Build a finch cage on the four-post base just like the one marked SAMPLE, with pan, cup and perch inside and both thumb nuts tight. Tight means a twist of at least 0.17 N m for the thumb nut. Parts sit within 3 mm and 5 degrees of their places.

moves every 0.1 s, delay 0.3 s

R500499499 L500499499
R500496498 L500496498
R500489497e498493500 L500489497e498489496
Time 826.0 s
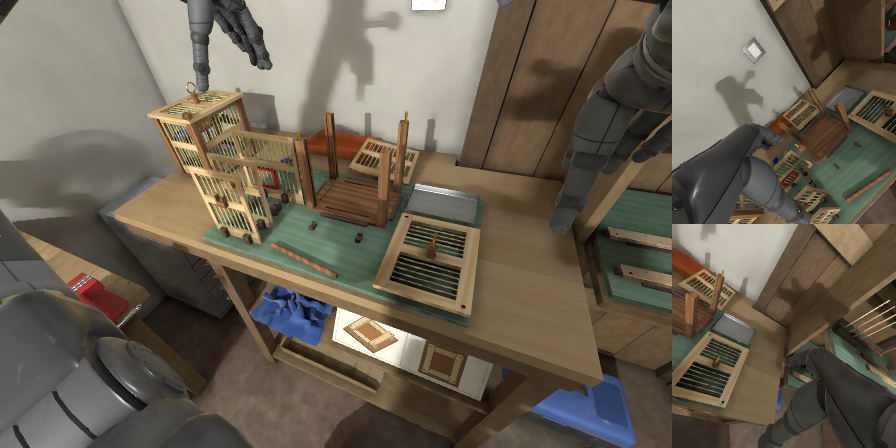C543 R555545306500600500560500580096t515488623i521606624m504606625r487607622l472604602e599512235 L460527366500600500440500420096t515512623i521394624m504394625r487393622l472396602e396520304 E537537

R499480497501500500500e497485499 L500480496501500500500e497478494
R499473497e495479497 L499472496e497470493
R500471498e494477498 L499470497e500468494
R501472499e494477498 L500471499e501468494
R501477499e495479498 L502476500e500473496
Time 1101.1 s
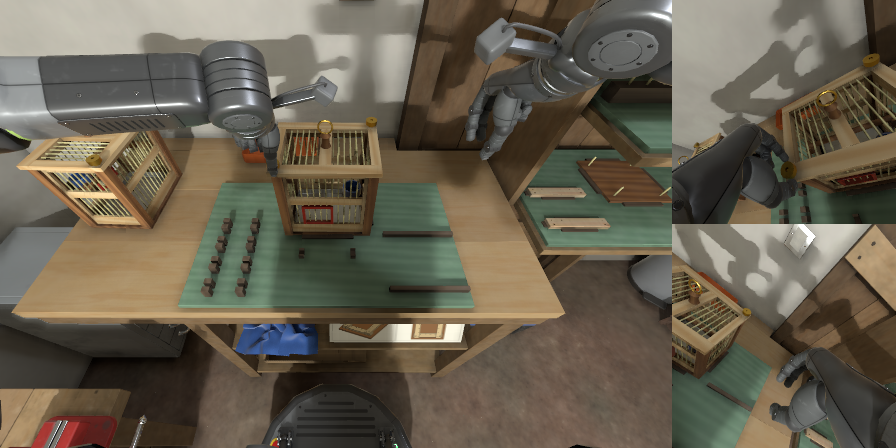C552 R557567343500600500500500600030t515524625i524569625m506569625r490540566l479539560e623528273 L470585353500600504526504404014t515474624i516435625m507455570r490459562l479459556e401533300 E500550

Lt498486497i503514496
Lt498485496
Li504515495
Lt498483497
Lt499483497i503515495
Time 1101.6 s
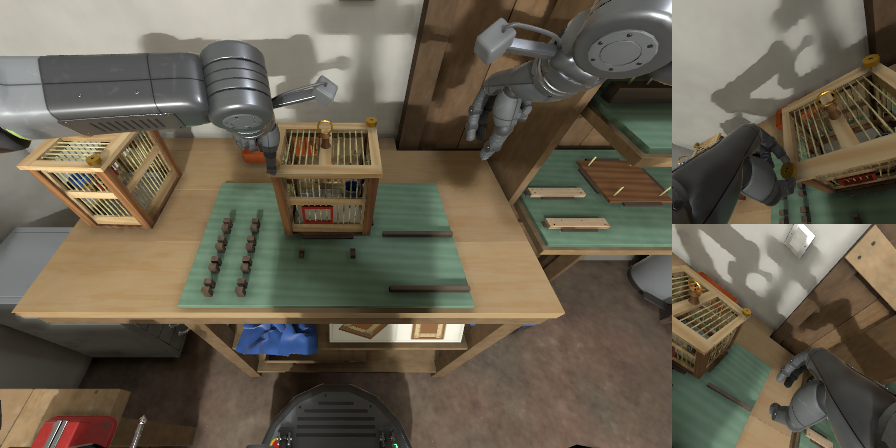C552 R557567343500600500500500600030t515524625i524569625m506569625r490540566l479539560e623528273 L470585353500600505526504404010t512472624i517438626m507455570r490459562l479459556e401533300 E500550

Lt500482497i501515495
Li500515495
Lt497497500i502503500
Lt496500500i503500500
Lt496502500i504498500
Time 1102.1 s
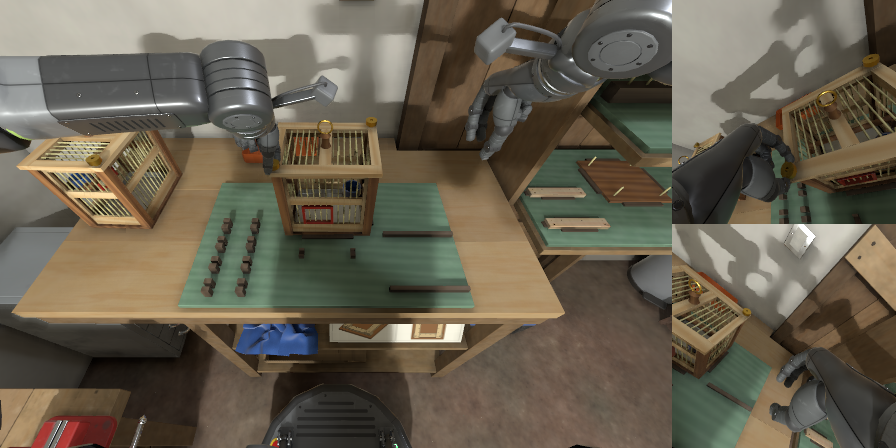C552 R557567343500600500500500600030t515524625i524569625m506569625r490540566l479539560e623528273 L470585353500600504526504404004t503467624i527442625m507455570r490459562l479459556e401533300 E500550

Lt499503500i501497500
Lt505506500i496494500
Lt511508500i489493500
Lt514507500i487494500
Lt511502500i490499500
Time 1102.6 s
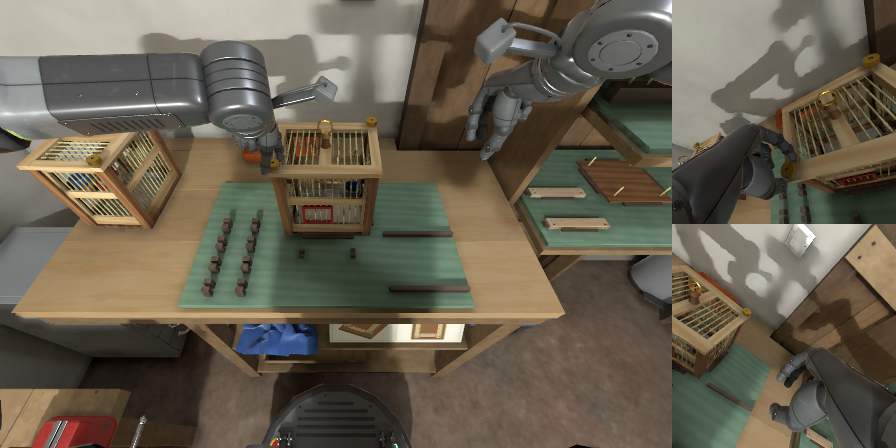C552 R557567343500600500500500600030t515524625i524569625m506569625r490540566l479539560e623528273 L470585353500600504526504404007t499469624i530440625m507455570r490459562l479459556e401533300 E500550

Lt506494499i496506499
Lt503487497i500513497
Lt501484497i501515497
Lt498486497i502514496
hold
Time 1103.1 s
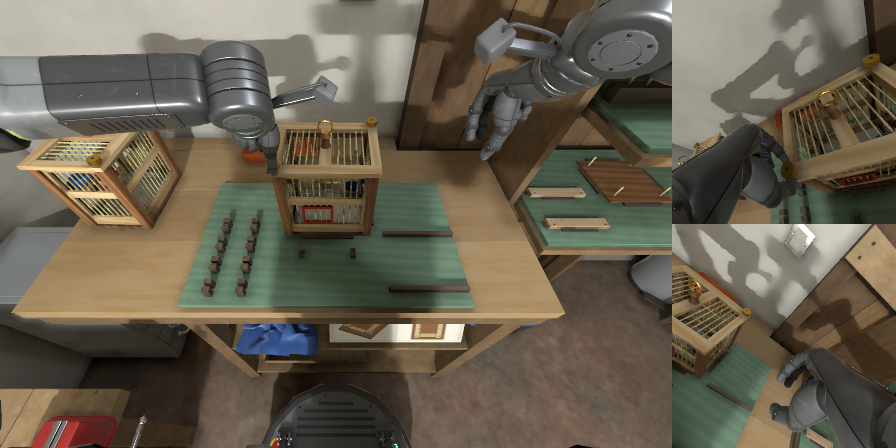C552 R557567343500600500500500600030t515524625i524569625m506569625r490540566l479539560e623528273 L470585353500600504526504404012t515473624i516437625m507455570r490459562l479459556e401533300 E500550

Lt498486496i504514495
Lt498485496i504514495
Lt498484497i504514496
Lt499483497i503515495
Lt500483498
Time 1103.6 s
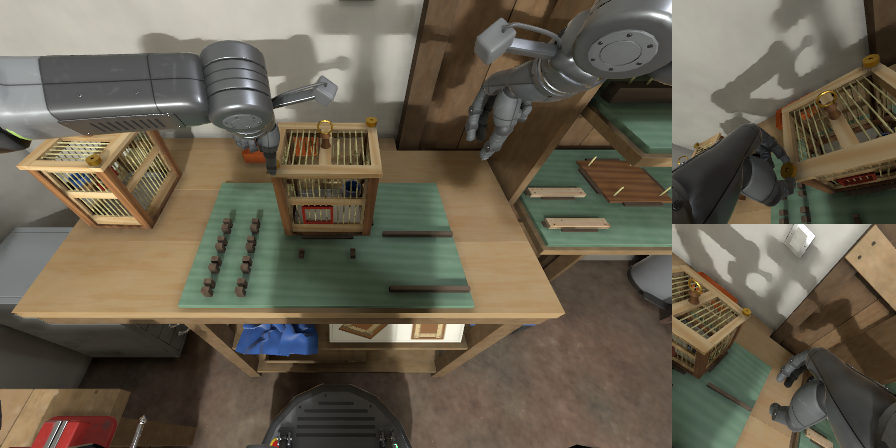C552 R557567343500600500500500600030t515524625i524569625m506569625r490540566l479539560e623528273 L470585353500600504526504404010t512472624i518438625m507455570r490459562l479459556e401533300 E500550

Lt502483497i500515495
Li498515496
Lt497499500i503501500
Lt495502500i504498500
Li503497500
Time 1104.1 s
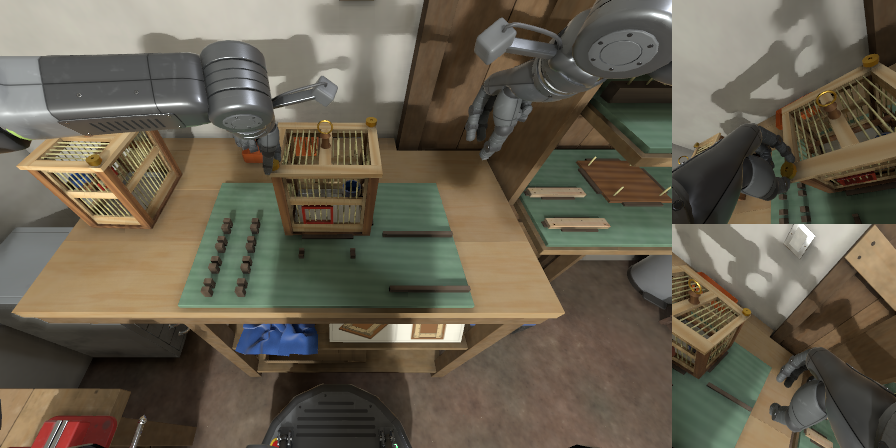C552 R557567343500600500500500600030t515524625i524569625m506569625r490540566l479539560e623528273 L470585353500600504526504404003t503467624i527442625m507455570r490459562l479459556e401533300 E500550

Lt501505500i498495500
Lt509507500i492493500
Lt514507500i487493500
Lt513504500i488497500
Lt508498499i493503499
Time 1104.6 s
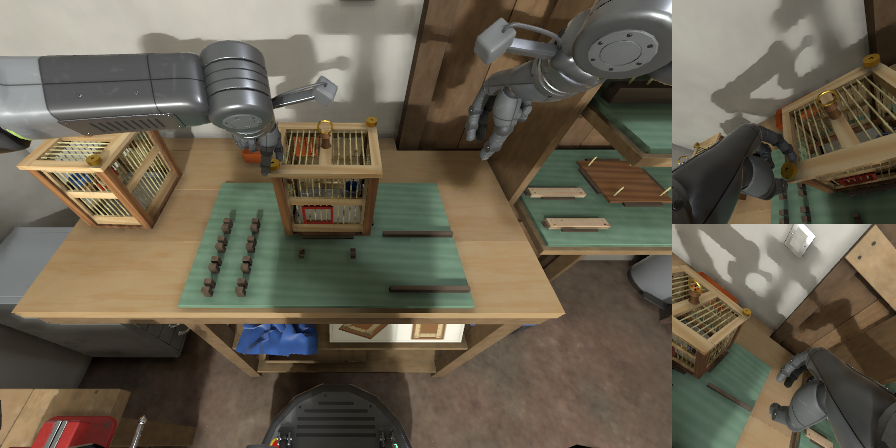C552 R557567343500600500500500600030t515524625i524569625m506569625r490540566l479539560e623528273 L470585353500600504526504404008t500470624i529439625m507455570r490459562l479459556e401533300 E500550

Lt504490498i499511498
Lt502485497i501515497
Lt498486497i502514496
Li502514496
Lt497486497i503514496
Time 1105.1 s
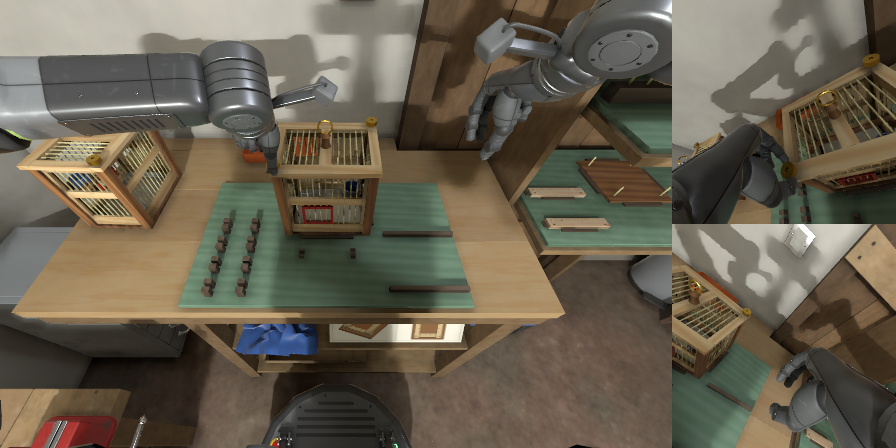C552 R557567343500600500500500600030t515524625i524569625m506569625r490540566l479539560e623528273 L470585353500600504526504404012t515473624i516437625m507455570r490459562l479459556e401533300 E500550

Lt498485497i504514496
Lt498484497
Lt499483497i504515495
Lt500483497i502515495
Lt501483497i501516495
